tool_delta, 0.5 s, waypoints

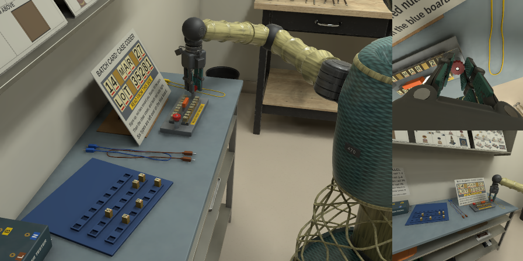R -4 862 1730, 0 100 0, 81 0 59, 25. Base. Camera 939, 0 52 85, 100 -1 0

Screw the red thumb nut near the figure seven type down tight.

R499501501499500613494 B500500500
